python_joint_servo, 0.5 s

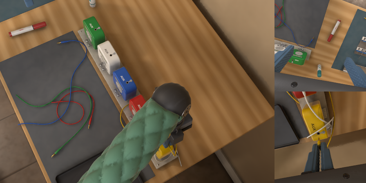R joints 92 44 -93 61 79 -95 113, 981 -527 149, -4 -23 -97, 99 -11 -1, 6. L joints 95 25 -80 86 -87 102 -119, 853 30 300, 0 0 -100, 0 100 0, 110. Torso joints 657. Camera 764 -611 1004, 25 28 -93, 83 -56 6
right.servo_j([1.607, 0.759, -1.622, 1.061, 1.387, -1.658, 1.976])
right.gripper.move(0.006)
left.servo_j([1.661, 0.443, -1.394, 1.499, -1.513, 1.787, -2.073])
left.gripper.move(0.110)
torso.move(0.657)

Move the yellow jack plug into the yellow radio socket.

right.servo_j([1.587, 0.756, -1.617, 1.056, 1.387, -1.648, 1.977])
right.gripper.move(0.000)
